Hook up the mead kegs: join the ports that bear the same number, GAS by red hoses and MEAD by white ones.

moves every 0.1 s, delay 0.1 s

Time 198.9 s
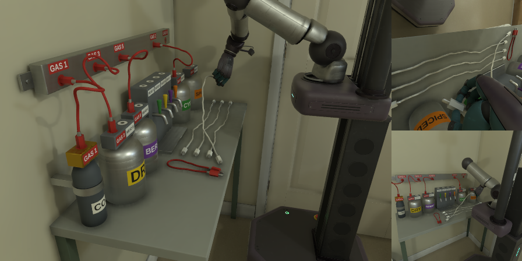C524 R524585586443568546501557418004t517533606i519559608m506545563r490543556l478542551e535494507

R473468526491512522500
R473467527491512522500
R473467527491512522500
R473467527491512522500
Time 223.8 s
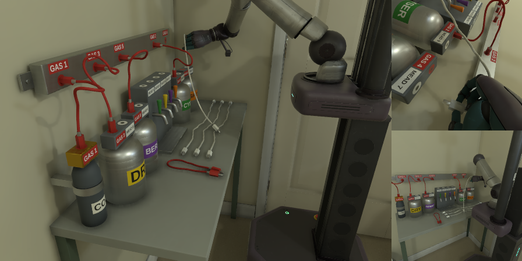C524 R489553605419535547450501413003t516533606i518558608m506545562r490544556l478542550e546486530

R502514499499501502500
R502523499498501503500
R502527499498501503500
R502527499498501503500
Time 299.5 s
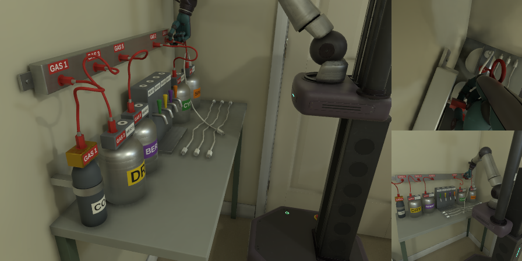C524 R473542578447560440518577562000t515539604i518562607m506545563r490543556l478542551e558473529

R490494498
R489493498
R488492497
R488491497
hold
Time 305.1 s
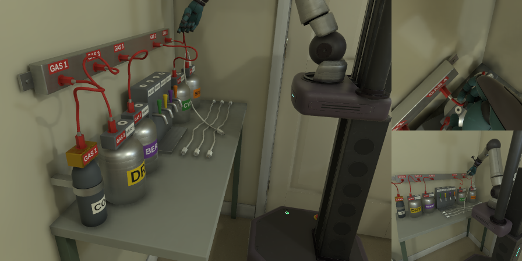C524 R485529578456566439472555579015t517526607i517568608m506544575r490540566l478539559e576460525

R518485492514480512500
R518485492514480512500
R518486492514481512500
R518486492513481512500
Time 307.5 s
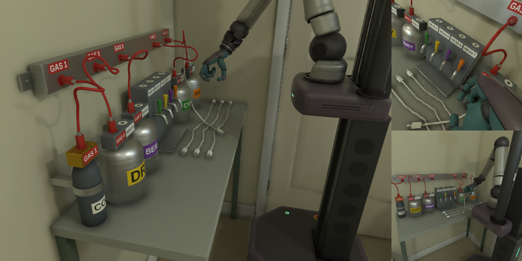C524 R519579538504596471401501489015t517526607i517568608m506544574r490540566l478539559e587459532

R509569473499477500500e459545546
R509568473499477500500e459550542
R508561476500480501500e464548534
R507549480500484501500
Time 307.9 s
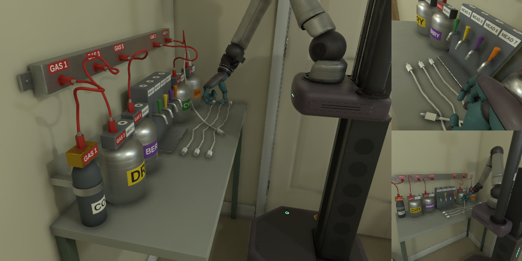C524 R522601530512595471406501465015t517526607i517568608m506544574r490540566l478539559e575472547

R505533487500489501500
R503519492
R502508496500497500500
hold
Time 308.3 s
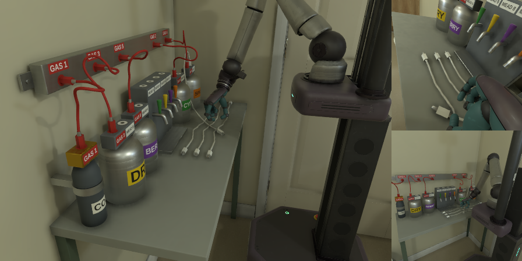C524 R523614525515595473412500452015t517526607i517568608m506544574r490540566l478539559e567482554

hold
hold
R502506498t500499500i500501500
R503513496
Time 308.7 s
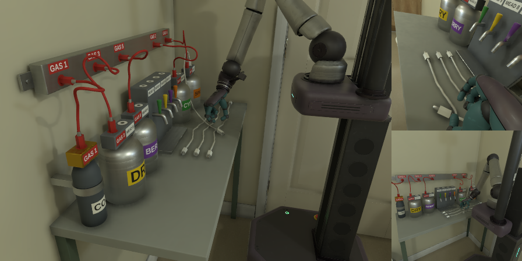C524 R524614525515595473413500451015t517526607i517568608m506544574r490540566l478539559e567483554

R505520494500499500500
R506523494
R509521496500497500500
R511516500499496501500
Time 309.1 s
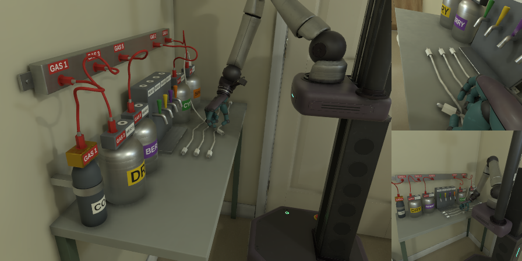C524 R525620523516595473413501450016t517525607i517569608m506544574r490540566l478539559e566487557

R512511503500494501500
R513508506500493500500
R512508507500492500500
R510509507500492500500
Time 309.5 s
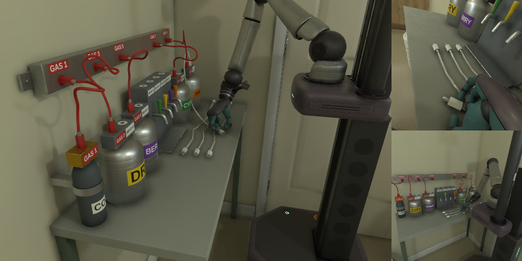C524 R528624524517595474416500445016t517525607i517569608m506544574r490540566l478539559e565492560

R507508505500494500500
R505506503500495500500
hold
hold
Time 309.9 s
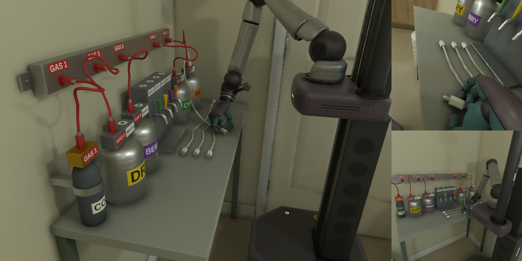C524 R530626526519595475420500440016t517525607i517569608m506544574r490540566l478539559e564494561

Ri500499500
R501501500
hold
hold
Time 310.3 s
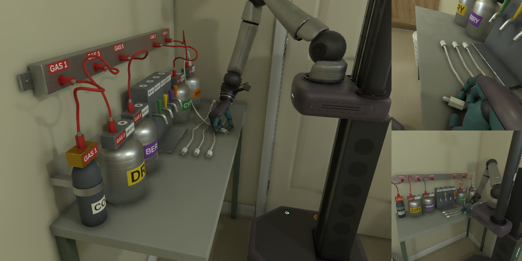C524 R530626526519595475421500439015t517526606i517569608m506543574r490540566l478539559e564494561

R501501500500498500500t500505500
R501501500500496500500
R500501500500495500500
R500501499500495500500
hold
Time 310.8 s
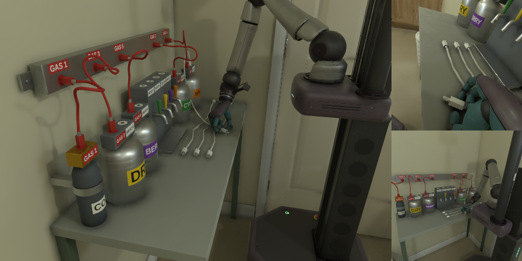C524 R530626526520595476423500436011t518530606i517569608m506543574r490540566l478539559e563494560

Rt500497500
Rt500500499i501496499m500500499r500500498
R501500500t500505498i501492497m500500497r500500497l501500498
R501496500t500509497i501490496m500500497r500500497
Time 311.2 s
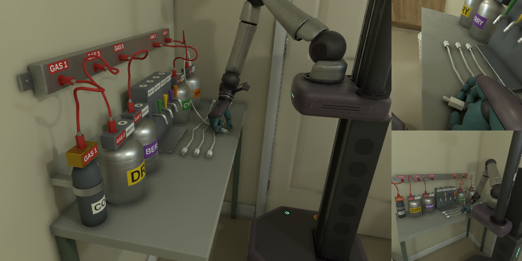C524 R530627526520595477425500434010t518530605i518567607m506543573r490540565l478539559e562494559

R501489500t500507497i501493497m500500497r500500497l501501497
R501479499t501506498i501494499m500500497r500500497
R501471499t500502500i500498501m500500497r500500497l501500498e506474484
R501471499t500501500i500499501m500500497r500500497l500500498
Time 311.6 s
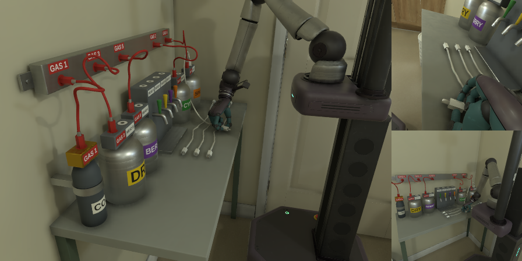C524 R530623526520595477424500434004t518534605i518562606m506543568r490540562l479540556e563492558

R500475500t500503499i500497500m500500497l500500498
R500484500t500504498i500496499m500500497r500501497l500500498
R501491500i501496499l500501498
Rt501505498m500501498r500501498l500501498
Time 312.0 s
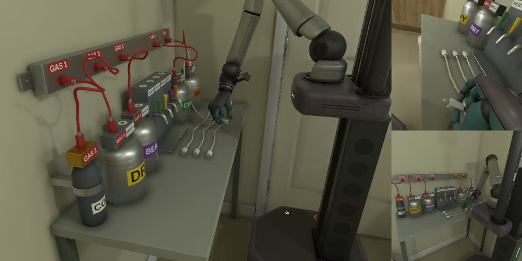C524 R530616526520595477425500434004t518533606i518561607m506543565r490540558l479540553e564485554

Rr500501498
Rm500501499l500501499
Ri500496498r500501499
R501497500t500506498i500495498r499502500
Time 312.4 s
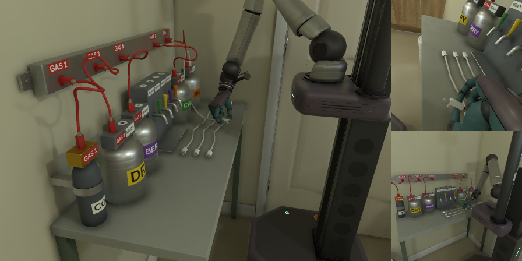C524 R530615526520595477425500434004t518534606i518561607m506545563r490542556l478541551e565484553

R500485500501500501500t500509496i501492496
R500469500502500502500t501510495i502491496
R499450500503500504500
R499437500504500504500t501510495r500500499
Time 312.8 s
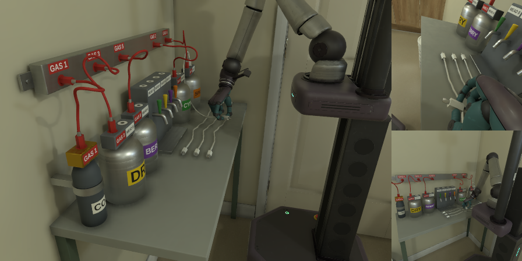C524 R530610526519596478425500434003t518535606i518561607m506545563r490543557l478541551e566481551

R498429500505500505500i501491496
R499426499505500505500
R499425499505499505500t501512494i502489495
R499425499505499505500t501514492i502487493
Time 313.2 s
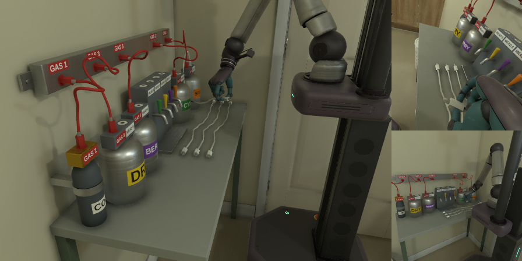C524 R529589527514598483424499434003t518535606i518561607m506545563r490543556l478542551e577465539

R499425499505499505500t502516491i503485492
R499425499505500505500t502518489i504483490
R499425500505500505500t502520488i504481489
R498426500505500505500i504481488
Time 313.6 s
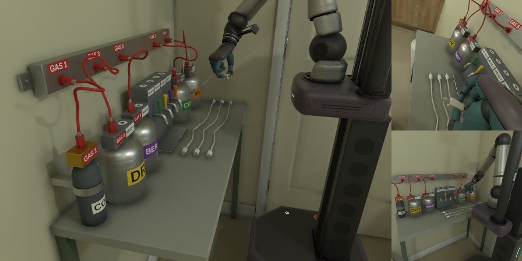C524 R528566527509599489425499434002t518535605i518561607m506545563r490543556l478542551e592454522

R496430500506500506500
R491436500507499507500
R483448501511498509500
R474460501514496512500
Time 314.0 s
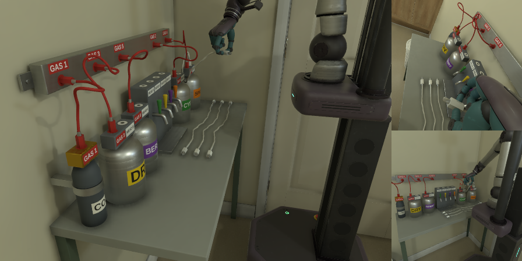C524 R526545527502600496425499434002t518536605i519561607m506545563r490543556l478542551e605450509

R467470502517495514500
R462476502518495515500
R460480502519495516500
R460484501520495516500
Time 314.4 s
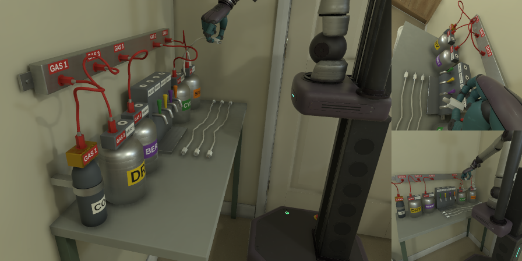C524 R515536528489599513429501430002t518536605i519561607m506545563r490543556l478542551e609449504

R459490499521495516500
R459497497521496516500
R458504495522497515500
R458510494522498515500
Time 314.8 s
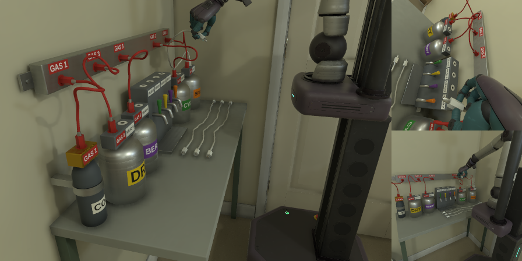C524 R502533529473590533432506427002t518536605i519561607m506545563r490543556l478542551e608449504

R458513493522498515500
R459514493522498516500
R461514495520498517500
R464514498518499518500
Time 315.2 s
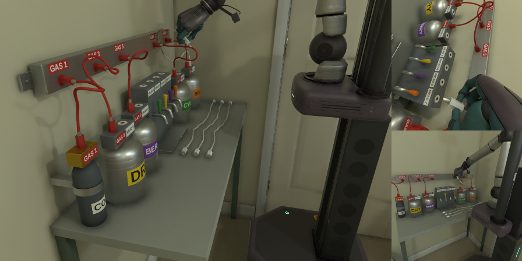C524 R488536528459575552432513428002t518536605i519561607m506545563r490543556l478542551e603450507

R469513503515499519500
R474512507512500519500
R476509510510500521500e477516553
R476507511509500523500t502518489
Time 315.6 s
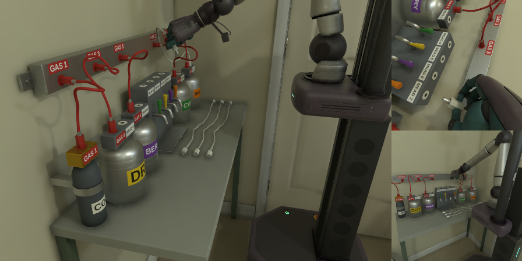C524 R477540530447556563430512430002t518536605i519561607m506545563r490543556l478542551e595452515

R475508511509499524500t502516491i503483490
R474509511509499524500t501512494i502487493m500501498r500501499l500501499
R477509510508499522500t501510495i502489494m500501499
R482507508507499518500t502513493i503487492
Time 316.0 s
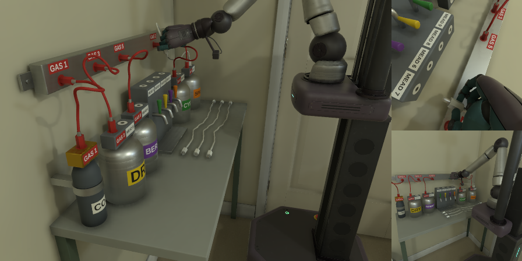C524 R469542534435536567428502430003t518535605i518561607m506545562r490544555l478542550e586459531

R489504506505500513500t501512494i502487493
R494502503t500509496i500491495
hold
R500500500
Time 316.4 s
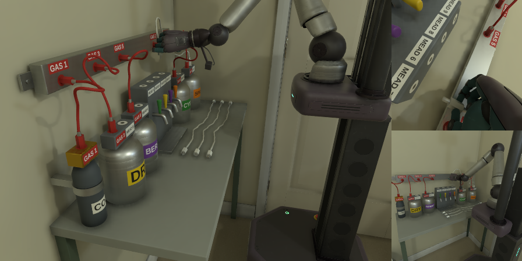C524 R465543536431523569429496430003t518535606i518561607m506546562r490544555l478542550e579465540

Rl501499501
hold
hold
R501507501501499500500
R502514501501499499500e492510510
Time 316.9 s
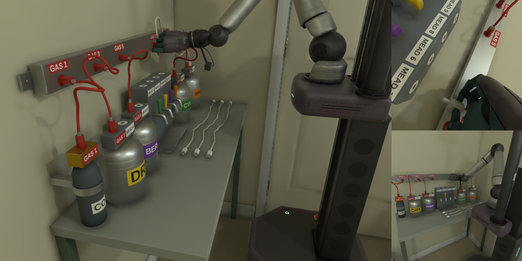C524 R465543535431522569429496430003t518535606i518561607m506546562r490544555l478542551e578466540

R502523501
R502527501501499498500
R502526501
R502523501
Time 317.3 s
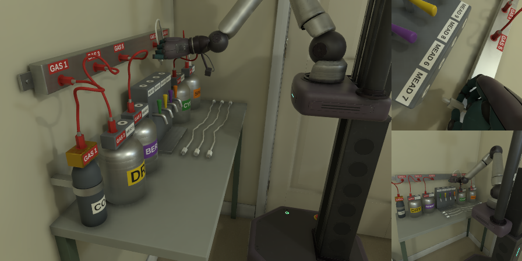C524 R465550536431523569429498429003t518535606i518561607m506546562r490544555l478542551e575469543

R502517501
R502512501
R501507500
hold
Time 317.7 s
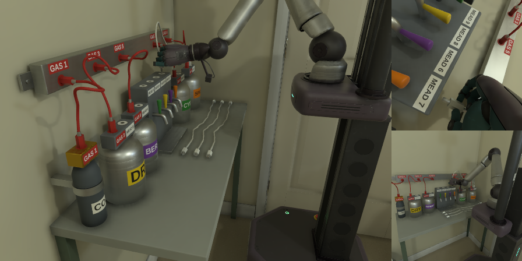C524 R465556536431523568429499429003t518535606i518561607m506546562r490544555l478542551e572473546

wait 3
R501500500
hold
R501501500
R501502500
R501504500
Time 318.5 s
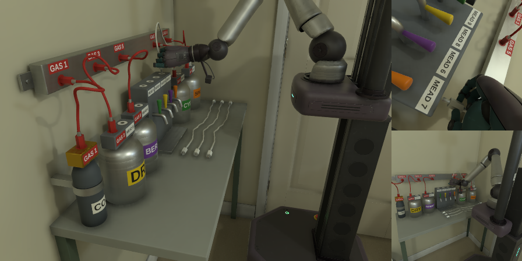C524 R465556536431523568429499429003t518535606i518561607m506546562r490544555l478542551e571474546

R501505500
R501505500
hold
R501502500
